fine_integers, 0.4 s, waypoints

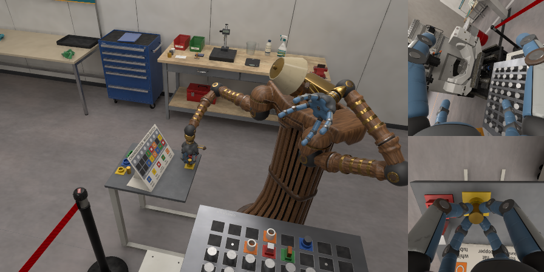R 483 -464 834, 0 0 -100, 99 12 0, 24, tips 0 -22 177, 22 0 178, -1 22 178, -21 -1 177. L 337 336 1656, 95 16 -28, 10 -97 -22, 195, tips 0 110 179, 110 0 179, 0 -110 179, -110 0 179. Base. Camera 1164 1062 2346, -37 -71 -61, -90 44 3
48348,-46450,83411,20835,23478,-47,2401,0,-2197,17738,2236,-37,17794,-80,2164,17769,-2140,-67,17713,33667,33599,165611,-23376,751,-17141,19540,0,10977,17882,10984,0,17878,0,-10983,17879,-10984,-1,17878,0,0,0

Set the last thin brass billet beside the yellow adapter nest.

49104,-47074,86989,20818,23460,-63,923,0,-997,17053,150,-38,16602,76,138,16630,-361,46,16720,33595,33616,165627,-23385,734,-17154,19540,0,10979,17881,10986,0,17877,0,-10986,17877,-10985,-1,17878,-9,5,3
